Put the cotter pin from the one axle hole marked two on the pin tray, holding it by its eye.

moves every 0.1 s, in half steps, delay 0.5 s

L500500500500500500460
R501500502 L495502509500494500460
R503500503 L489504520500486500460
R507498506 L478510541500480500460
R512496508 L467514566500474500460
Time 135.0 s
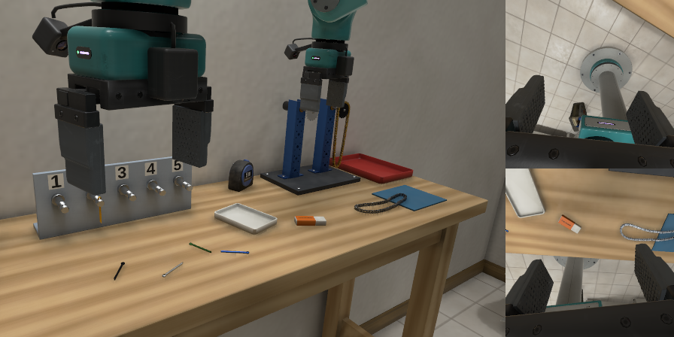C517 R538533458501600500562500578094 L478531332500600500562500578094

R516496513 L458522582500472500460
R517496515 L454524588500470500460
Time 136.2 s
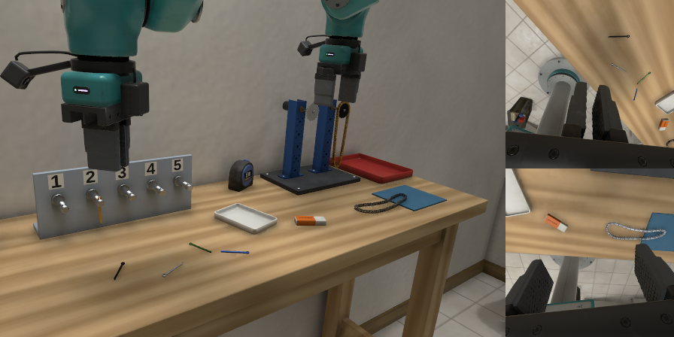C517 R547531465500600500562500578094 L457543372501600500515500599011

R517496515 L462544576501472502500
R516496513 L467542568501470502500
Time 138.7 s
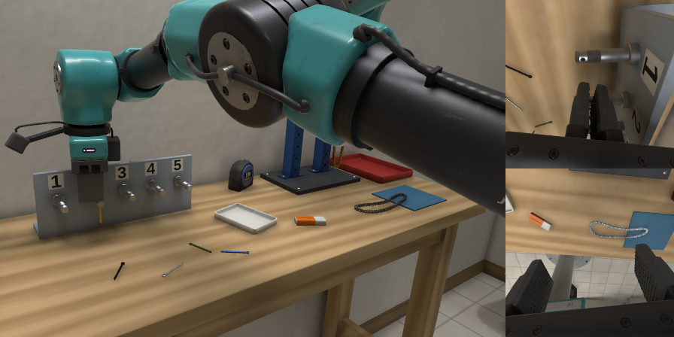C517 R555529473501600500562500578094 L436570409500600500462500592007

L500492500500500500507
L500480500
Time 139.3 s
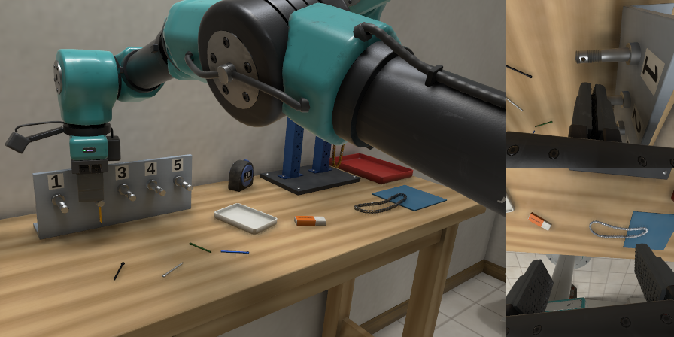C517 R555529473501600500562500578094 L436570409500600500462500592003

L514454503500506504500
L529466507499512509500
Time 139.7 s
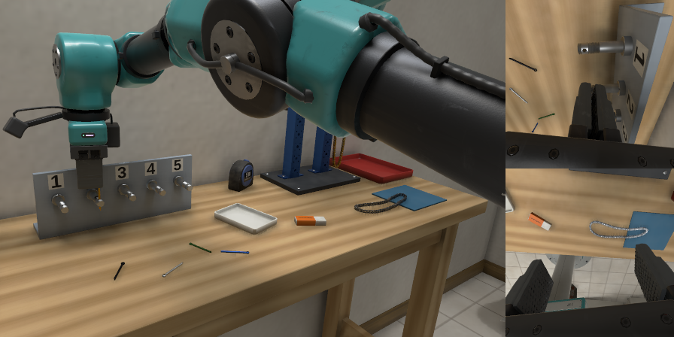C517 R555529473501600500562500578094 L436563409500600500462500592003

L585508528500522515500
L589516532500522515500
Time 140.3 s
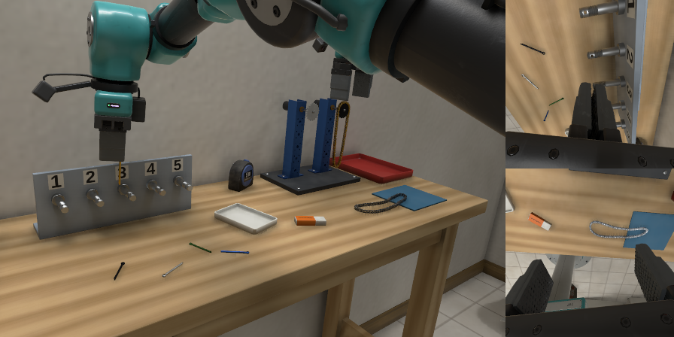C517 R555529473501600500562500578094 L447553413491600499473498596003

L578538548500522515500
L574540547498522516500
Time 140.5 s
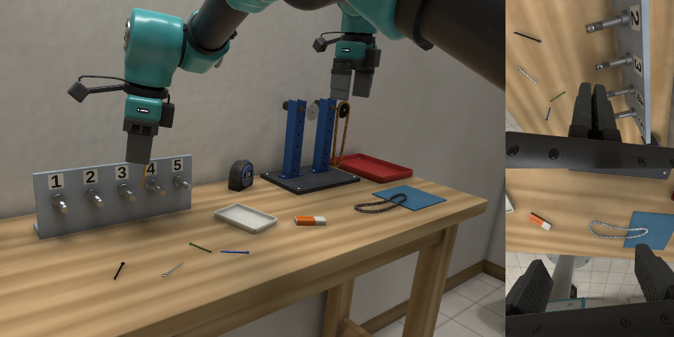C517 R555529473501600500562500578094 L457555416485599500482497598003

L568542545498522516500
L555536538500522515500
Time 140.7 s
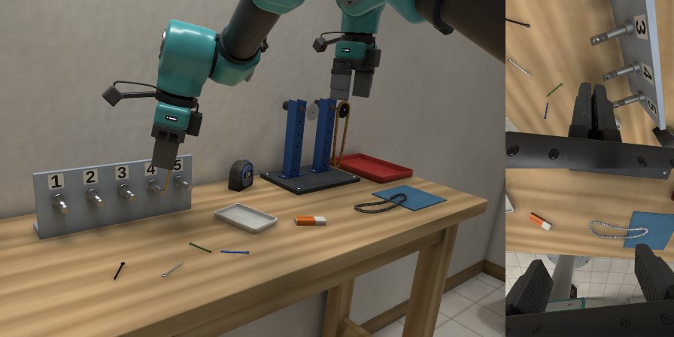C517 R555529473501600500562500578094 L464557420481598501489497599003

L539528527501520513500
L521518515500516511500
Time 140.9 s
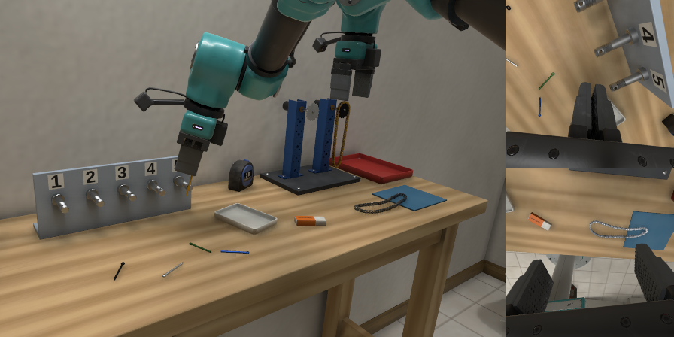C517 R555529473501600500562500578094 L473561425475597503497497600003

L509508507
hold
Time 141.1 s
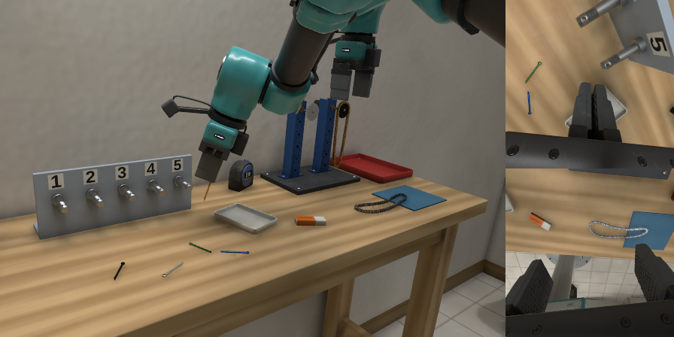C517 R555529473501600500562500578094 L483566432468595505508498600003

hold
hold
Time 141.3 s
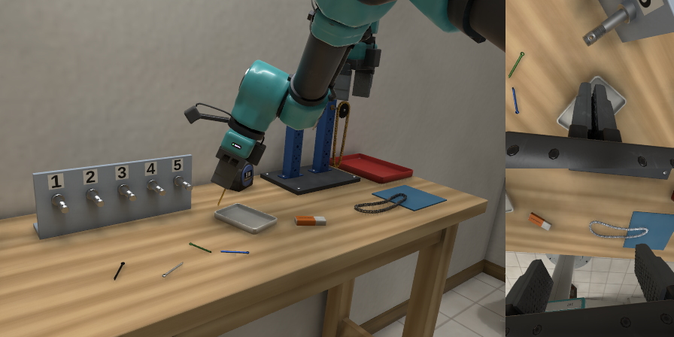C517 R555529473501600500562500578094 L488569436464593506514499599003

L506512498
L514524497
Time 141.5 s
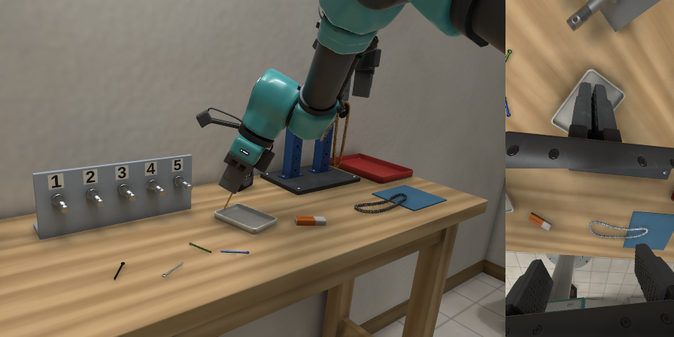C517 R555529473501600500562500578094 L492572438460591509521500598003

L524526495
L531520491
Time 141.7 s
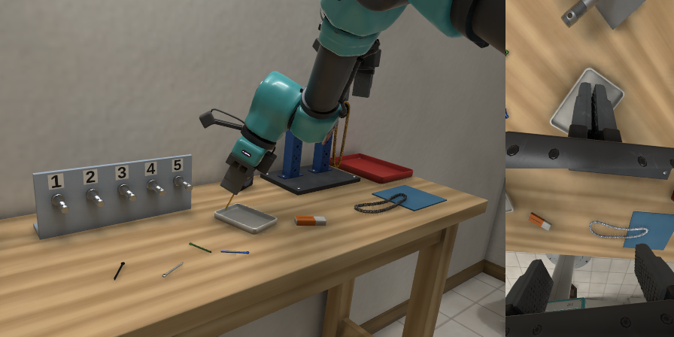C517 R555529473501600500562500578094 L493572439459591510524500597003

L529520492
L524526495
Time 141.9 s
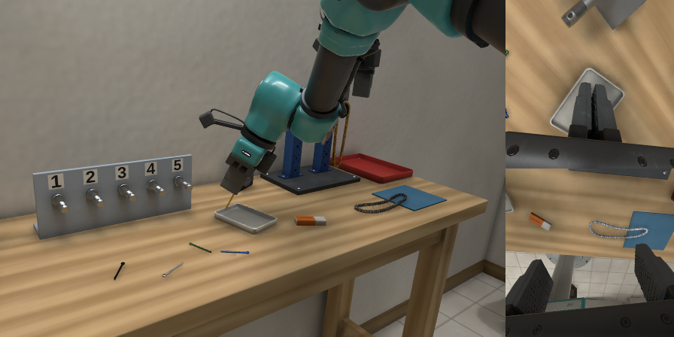C517 R555529473501600500562500578094 L493572439459591510523500597003

L519530494
L514528497
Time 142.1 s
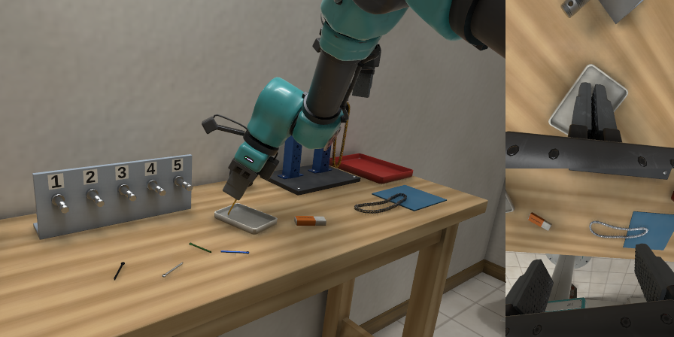C517 R555529473501600500562500578094 L495576438459591510523500597003

L509524496
L506518498
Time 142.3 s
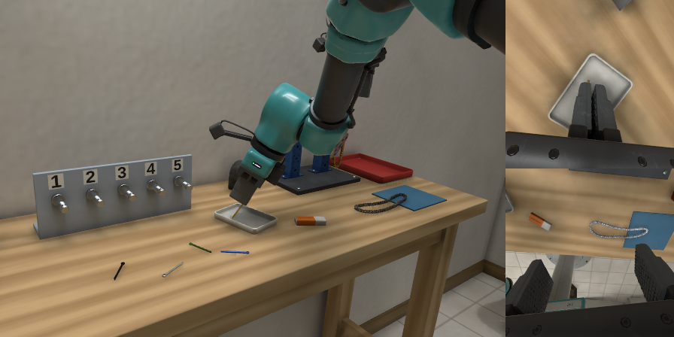C517 R555529473501600500562500578094 L498578437459591510523500597003

hold
hold
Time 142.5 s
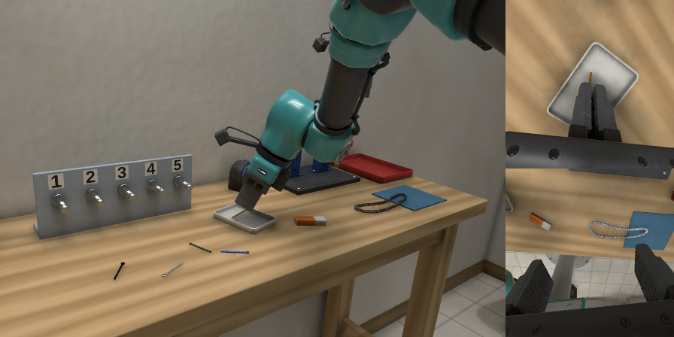C517 R555529473501600500562500578094 L501581437459591510523500597003

L500500500
hold
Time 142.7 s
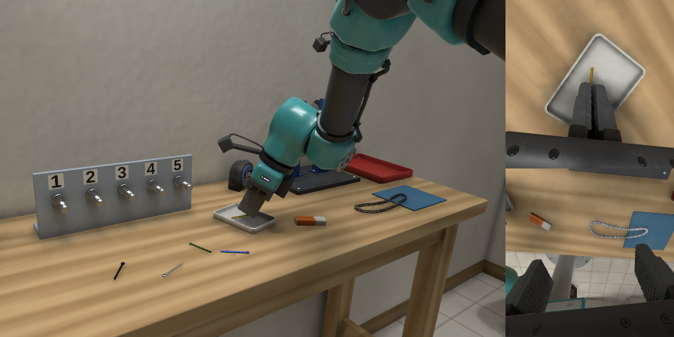C517 R555529473501600500562500578094 L502584436459591510523500597003

L500500500500500500510
L500500500500500500508
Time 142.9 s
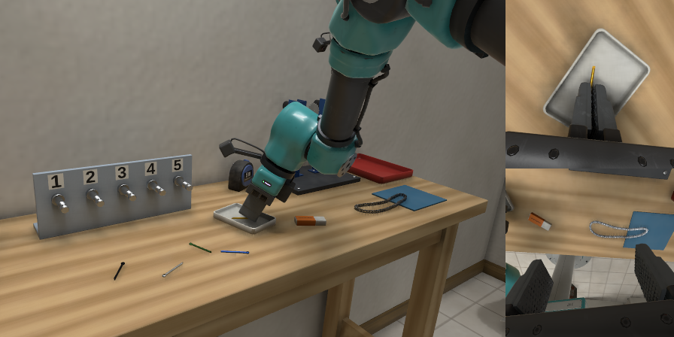C517 R555529473501600500562500578094 L503585436459591510523500597003

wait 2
L500498500
L500488500
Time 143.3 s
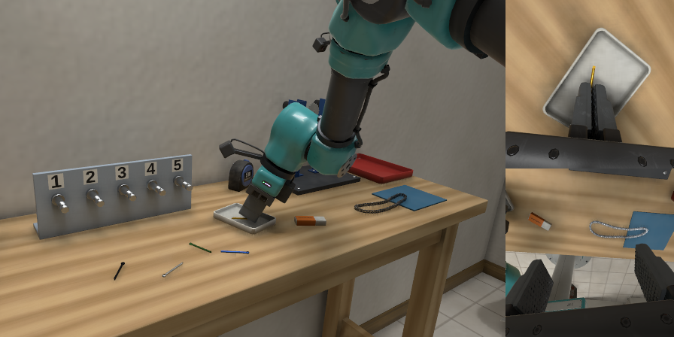C517 R555529473501600500562500578094 L503585436459591510523500597003

L502470499498500496534
L510446498497500488500
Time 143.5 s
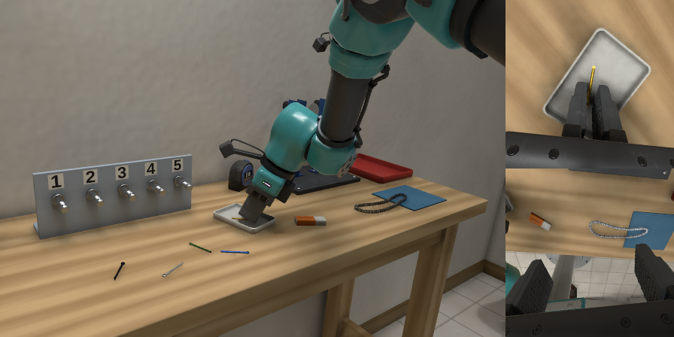C517 R555529473501600500562500578094 L503585436459591510523500597011

L520424496496500480500
L527414493493500473500
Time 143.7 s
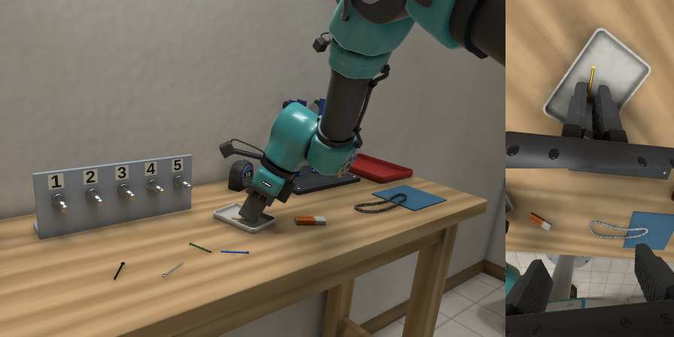C517 R555529473501600500562500578094 L503585436459591510523500597011

L529414492491500469500
L528428495491502473500
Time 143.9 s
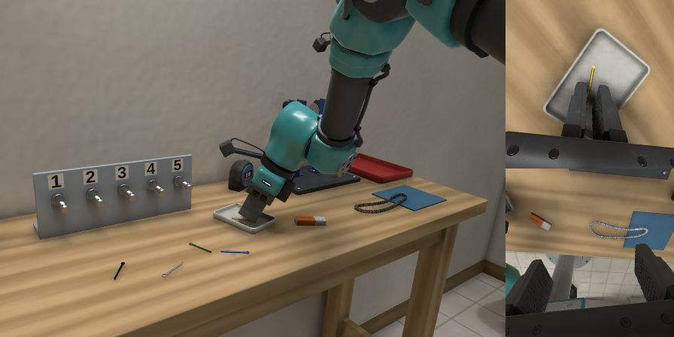C517 R555529473501600500562500578094 L503585436459591510523500597011

L522450495493502479500
L512476497497500486500
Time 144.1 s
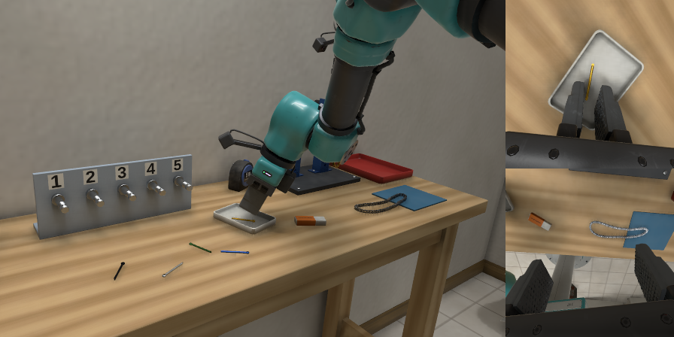C517 R555529473501600500562500578094 L503581436461592509523500597017

hold
hold
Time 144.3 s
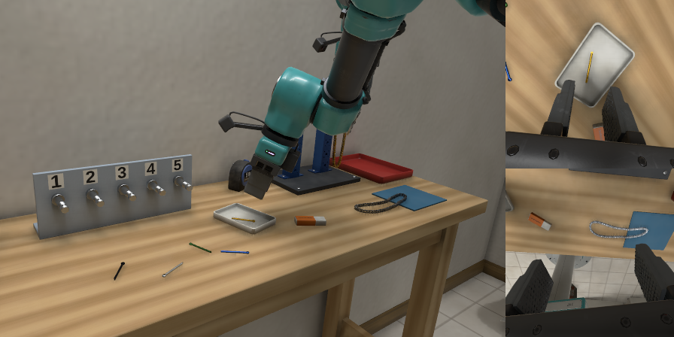C517 R555529473501600500562500578094 L506569435472596507523500597039

hold
hold
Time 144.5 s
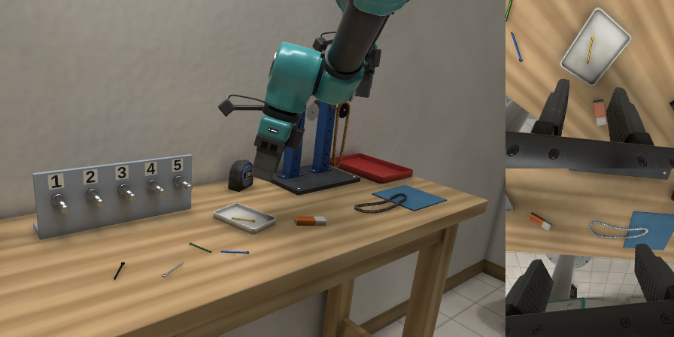C517 R555529473501600500562500578094 L509563435480598505524499597045

hold
hold
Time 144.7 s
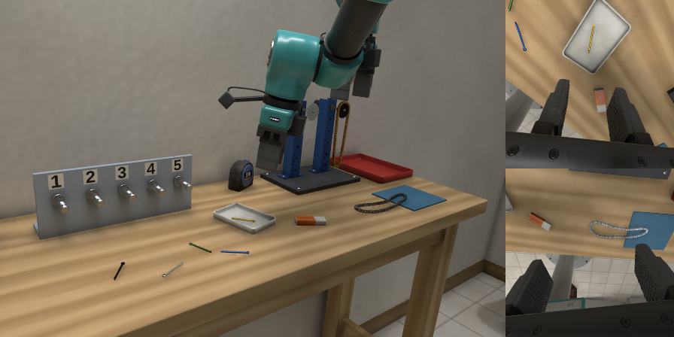C517 R555529473501600500562500578094 L511558434488599504524499597045

hold
hold
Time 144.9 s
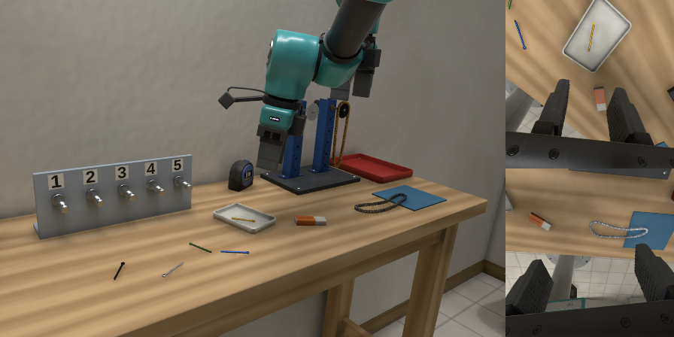C517 R555529473501600500562500578094 L511558434488599503524500597045

hold
hold
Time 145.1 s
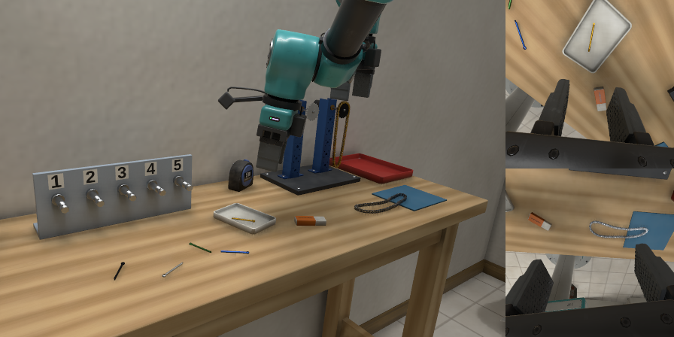C517 R555529473501600500562500578094 L511558434488599503524500597045

hold
hold
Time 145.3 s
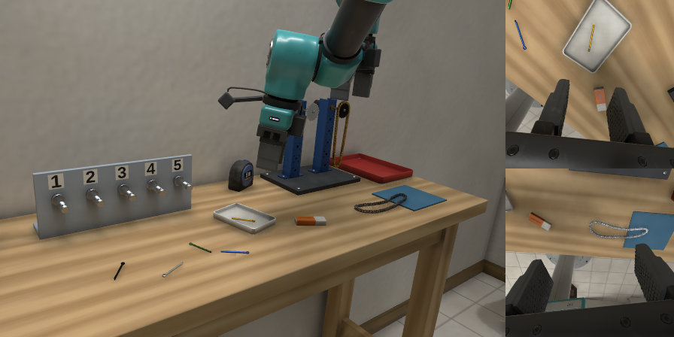C517 R555529473501600500562500578094 L511558434488599503524500597045

hold
hold
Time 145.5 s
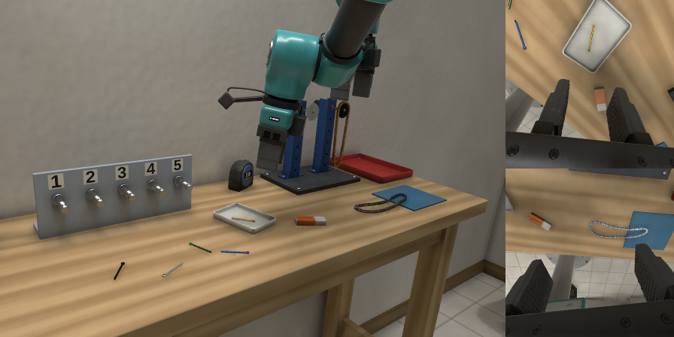C517 R555529473501600500562500578094 L511558434488599503524500597045

done
